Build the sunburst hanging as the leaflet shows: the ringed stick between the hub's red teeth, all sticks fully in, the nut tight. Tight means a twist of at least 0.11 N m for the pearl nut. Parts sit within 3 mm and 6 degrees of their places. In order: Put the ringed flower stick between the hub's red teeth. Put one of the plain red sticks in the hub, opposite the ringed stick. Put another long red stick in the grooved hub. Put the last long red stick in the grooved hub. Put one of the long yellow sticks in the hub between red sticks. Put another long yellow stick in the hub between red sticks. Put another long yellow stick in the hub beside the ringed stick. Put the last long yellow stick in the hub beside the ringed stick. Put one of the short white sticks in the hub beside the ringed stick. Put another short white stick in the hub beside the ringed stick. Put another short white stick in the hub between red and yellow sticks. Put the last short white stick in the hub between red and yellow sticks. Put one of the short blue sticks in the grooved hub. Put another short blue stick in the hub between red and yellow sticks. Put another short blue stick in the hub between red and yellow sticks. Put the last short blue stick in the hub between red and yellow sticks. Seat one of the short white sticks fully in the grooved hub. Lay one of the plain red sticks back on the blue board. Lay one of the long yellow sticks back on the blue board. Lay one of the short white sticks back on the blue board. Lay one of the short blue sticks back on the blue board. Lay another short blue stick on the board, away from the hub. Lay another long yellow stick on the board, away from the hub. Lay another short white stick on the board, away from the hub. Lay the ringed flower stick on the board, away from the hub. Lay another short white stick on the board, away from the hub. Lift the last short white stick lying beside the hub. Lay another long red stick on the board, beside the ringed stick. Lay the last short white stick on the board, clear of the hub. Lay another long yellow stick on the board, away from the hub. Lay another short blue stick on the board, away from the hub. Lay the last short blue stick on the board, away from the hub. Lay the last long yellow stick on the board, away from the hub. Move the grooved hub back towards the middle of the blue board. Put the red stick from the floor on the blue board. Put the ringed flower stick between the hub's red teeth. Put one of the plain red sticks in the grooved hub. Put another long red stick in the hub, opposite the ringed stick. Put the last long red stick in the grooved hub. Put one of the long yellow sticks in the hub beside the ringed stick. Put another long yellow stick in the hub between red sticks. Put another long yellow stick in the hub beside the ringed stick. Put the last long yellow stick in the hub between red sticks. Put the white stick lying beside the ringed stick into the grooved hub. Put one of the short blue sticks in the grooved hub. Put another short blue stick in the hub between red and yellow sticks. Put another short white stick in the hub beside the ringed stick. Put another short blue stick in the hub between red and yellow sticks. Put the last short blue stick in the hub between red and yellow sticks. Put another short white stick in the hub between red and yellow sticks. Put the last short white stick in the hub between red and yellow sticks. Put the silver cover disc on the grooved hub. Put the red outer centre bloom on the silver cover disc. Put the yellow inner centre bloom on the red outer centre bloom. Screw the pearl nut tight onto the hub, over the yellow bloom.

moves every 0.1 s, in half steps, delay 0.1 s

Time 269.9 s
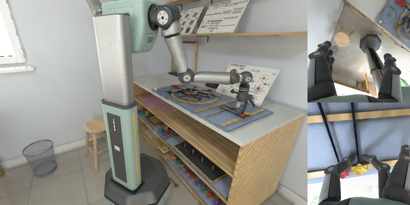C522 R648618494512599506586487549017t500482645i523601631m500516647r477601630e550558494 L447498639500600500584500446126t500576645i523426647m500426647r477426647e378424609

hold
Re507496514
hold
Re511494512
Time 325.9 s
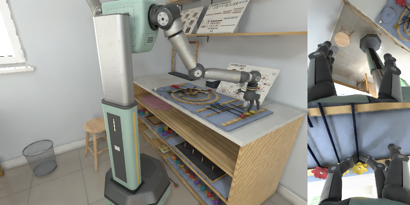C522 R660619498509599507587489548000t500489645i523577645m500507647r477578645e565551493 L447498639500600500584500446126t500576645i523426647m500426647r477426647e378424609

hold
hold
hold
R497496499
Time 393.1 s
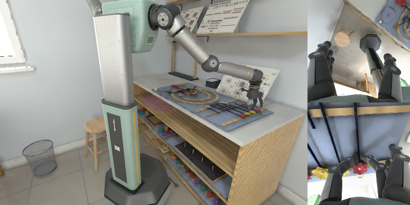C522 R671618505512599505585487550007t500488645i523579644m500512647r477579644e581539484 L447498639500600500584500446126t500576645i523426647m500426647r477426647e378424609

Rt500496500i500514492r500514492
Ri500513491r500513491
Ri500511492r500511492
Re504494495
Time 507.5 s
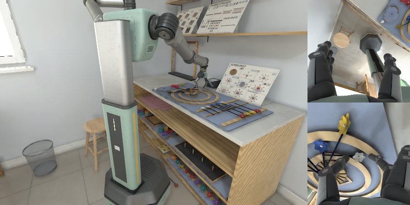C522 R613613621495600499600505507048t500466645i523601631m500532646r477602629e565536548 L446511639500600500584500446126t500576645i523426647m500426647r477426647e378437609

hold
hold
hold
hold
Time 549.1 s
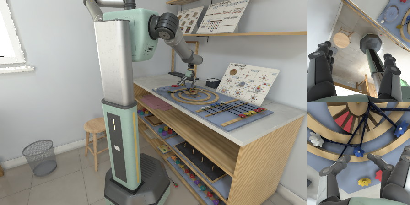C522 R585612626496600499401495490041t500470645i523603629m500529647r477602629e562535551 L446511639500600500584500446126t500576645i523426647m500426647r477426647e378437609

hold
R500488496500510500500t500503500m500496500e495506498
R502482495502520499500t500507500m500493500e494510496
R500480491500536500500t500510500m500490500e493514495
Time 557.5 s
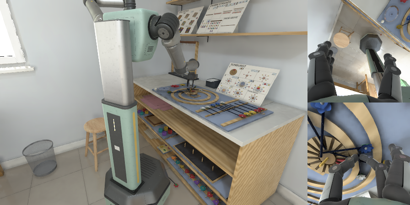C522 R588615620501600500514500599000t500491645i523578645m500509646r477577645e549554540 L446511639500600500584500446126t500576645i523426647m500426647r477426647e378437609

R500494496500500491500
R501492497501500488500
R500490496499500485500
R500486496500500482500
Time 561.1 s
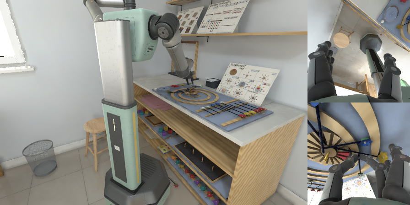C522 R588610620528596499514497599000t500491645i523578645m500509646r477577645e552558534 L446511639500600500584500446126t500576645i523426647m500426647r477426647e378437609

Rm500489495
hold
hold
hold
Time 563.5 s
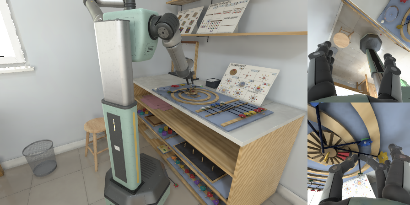C522 R588610620528596499514497599000t500491645i523578645m500508646r477577645e552558534 L446511639500600500584500446126t500576645i523426647m500426647r477426647e378437609

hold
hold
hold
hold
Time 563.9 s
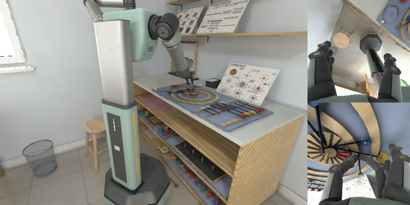C522 R588610620528596499514497599000t500491645i523578645m500508646r477577645e552558534 L446511639500600500584500446126t500576645i523426647m500426647r477426647e378437609

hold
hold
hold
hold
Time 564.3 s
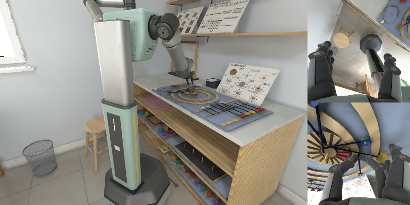C522 R588610620528596499514497599000t500491645i523578645m500508646r477577645e552558534 L446511639500600500584500446126t500576645i523426647m500426647r477426647e378437609

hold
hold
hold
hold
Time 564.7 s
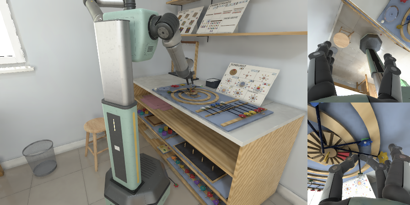C522 R588610620528596499514497599000t500491645i523578645m500508646r477577645e552558534 L446511639500600500584500446126t500576645i523426647m500426647r477426647e378437609

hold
R516492474501494502500
R534486449505488504500
R558490421508484507500
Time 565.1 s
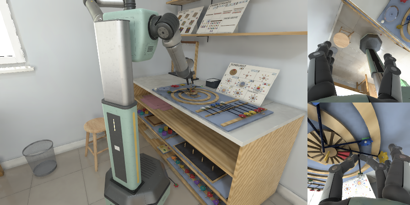C522 R591610616527596501511496599000t500491645i523578645m500508646r477577645e551561529 L446511639500600500584500446126t500576645i523426647m500426647r477426647e378437609

R574498399509478509500
R579506392509476509500
R577512396506476508500
R557516426504482503500
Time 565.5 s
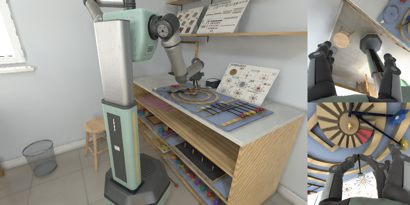C522 R606610595519597512495489599000t500491645i523578645m500508646r477577645e547568518 L446511639500600500584500446126t500576645i523426647m500426647r477426647e378437609

R534520456503490501500
R515514477
hold
hold
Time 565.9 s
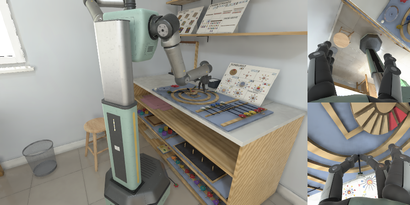C522 R613613587517597514488488598000t500491645i523578645m500508646r477577645e548568515 L447511639500600500584500446126t500576645i523426647m500426647r477426647e378437609

hold
hold
hold
R500498500
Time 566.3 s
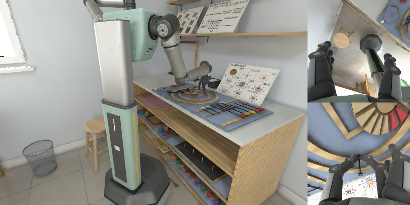C522 R613613587517597514488488599000t500491645i523578645m500508646r477577645e548568515 L446511639500600500584500446126t500576645i523426647m500426647r477426647e378437609

R501498502
hold
hold
hold
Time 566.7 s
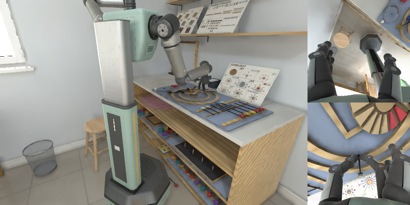C522 R613613588517597514488488599000t500491645i523578645m500508646r477577645e548568515 L447511639500600500584500446126t500576645i523426647m500426647r477426647e378437609

hold
hold
hold
hold
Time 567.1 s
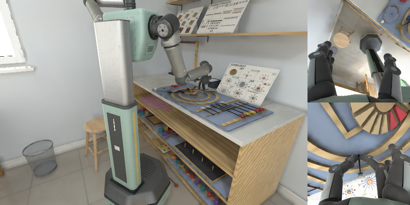C522 R613613588517597514488488599000t500491645i523578645m500508646r477577645e548568515 L446511639500600500584500446126t500576645i523426647m500426647r477426647e378437609

hold
hold
hold
hold
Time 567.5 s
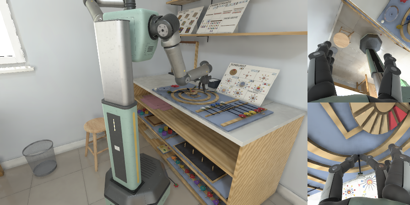C522 R613613588517597514488488599000t500491645i523578645m500508646r477577645e548568515 L446511639500600500584500446126t500576645i523426647m500426647r477426647e378437609

hold
hold
hold
hold
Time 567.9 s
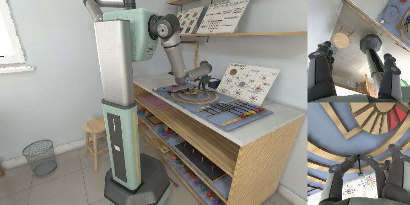C522 R613613588517597514488488599000t500491645i523578645m500508646r477577645e548568515 L446511639500600500584500446126t500576645i523426647m500426647r477426647e378437609

hold
hold
R498506496501498497500
R497514495501496497500
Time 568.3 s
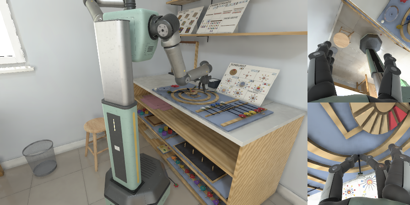C522 R613614588518597514487488598000t500491645i523578645m500508646r477577645e548568514 L446511639500600500584500446126t500576645i523426647m500426647r477426647e378437609

R499516494500496500500
R500514496
R499510498
R499508498
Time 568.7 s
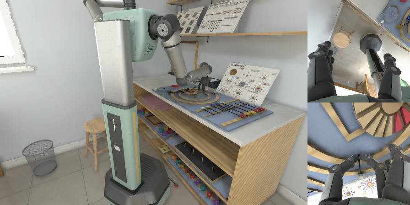C522 R613617587518597514486488598000t500491645i523578645m500508646r477577645e550568512 L447511639500600500584500446126t500576645i523426647m500426647r477426647e378437609

hold
R500502496
hold
R499500498
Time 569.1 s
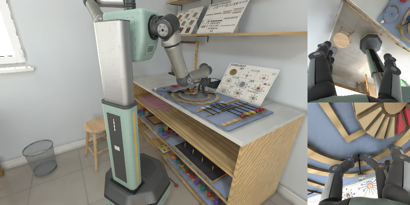C522 R613618587518597514486488598000t500491645i523578645m500508646r477577645e550569511 L446511639500600500584500446126t500576645i523426647m500426647r477426647e378437609

hold
hold
hold
hold
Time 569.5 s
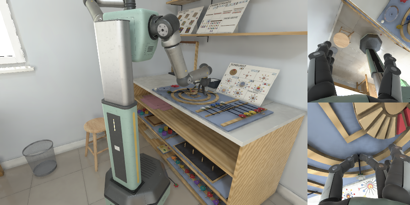C522 R612618587518597514486488598000t500491645i523578645m500508646r477577645e550568511 L447511639500600500584500446126t500576645i523426647m500426647r477426647e378437609

hold
hold
hold
hold
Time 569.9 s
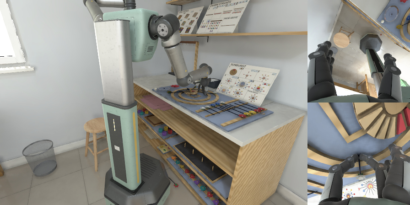C522 R612618587518597514486488598000t500491645i523578645m500508646r477577645e550568511 L447511639500600500584500446126t500576645i523426647m500426647r477426647e378437609

hold
hold
hold
hold
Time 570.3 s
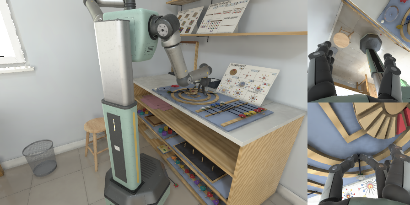C522 R612618587518597515486488598000t500491645i523578645m500508646r477577645e550568511 L447511639500600500584500446126t500576645i523426647m500426647r477426647e378437609

hold
hold
hold
hold
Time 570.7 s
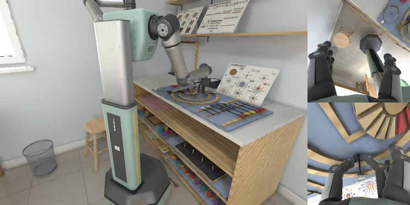C522 R612618587518597515486488598000t500491645i523578645m500508646r477577645e550569511 L447511639500600500584500446126t500576645i523426647m500426647r477426647e378437609

hold
hold
Rt500505498m500491496
Rt500502499m500496498
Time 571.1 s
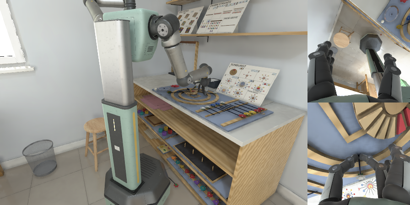C522 R612618587518597514486488598000t500491645i523578645m500508646r477577645e550569511 L447511639500600500584500446126t500576645i523426647m500426647r477426647e378437609

Rt500499500m500501500
hold
Rt500499500m500501500
Rt500499500
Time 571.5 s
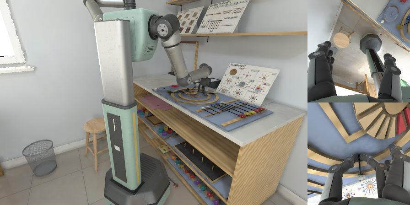C522 R612618587518597514486488598003t500489645i523578645m500510647r477577645e550569511 L447511639500600500584500446126t500576645i523426647m500426647r477426647e378437609

Rt500497500m500502500
Rt500495500i500506497m500504500r500506497
Ri500513493r500513493
Ri500514492r500514492
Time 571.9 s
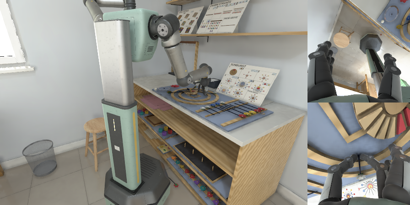C522 R612618587518597515486488598008t500486645i523581644m500512647r477580644e550569511 L447511639500600500584500446126t500576645i523426647m500426647r477426647e378437609

Ri500513492r500517490
Ri500511492r500514491
Ri500509493r500510493
R499490498i500507494r500505496
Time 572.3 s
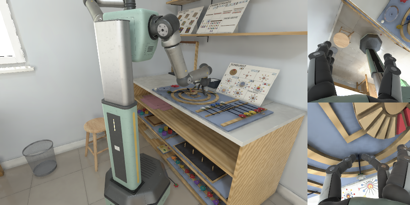C522 R612618587518597514486488598012t500484645i523597633m500514647r477600632e550569511 L447511639500600500584500446126t500576645i523426647m500426647r477426647e378437609

R499478498
R496466506500494500500i500503498
R492462515499488503500r500501499
R482462543496472509500
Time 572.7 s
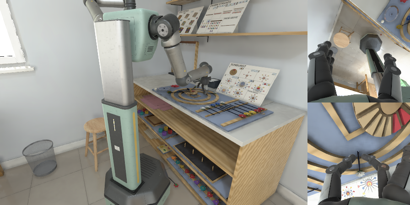C522 R612613588517597515483488598012t500484645i523602629m500514647r477602630e547568517 L447511639500600500584500446126t500576645i523426647m500426647r477426647e378437609

R469466575491452514500
R461480599488438515500
R457498605487434514500
R454508604488436511500
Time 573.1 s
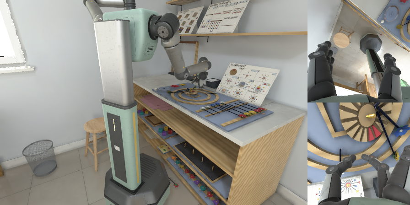C522 R603608609500600510443492582013t500484645i523603629m500514647r477603629e554556536 L446511639500600500584500446126t500576645i523426647m500426647r477426647e378437609

R456514594490440507500
R469512567495454503500
R484510535497472499500
R492506515502488499500
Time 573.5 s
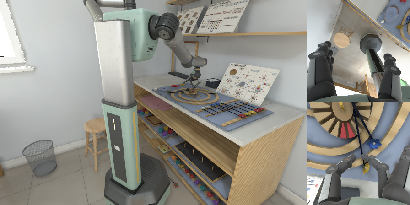C522 R597611624495600502420495559013t500484645i523602629m500514647r477603629e563540547 L446511639500600500584500446126t500576645i523426647m500426647r477426647e378437609

hold
hold
R498498496
R498498496500500500500
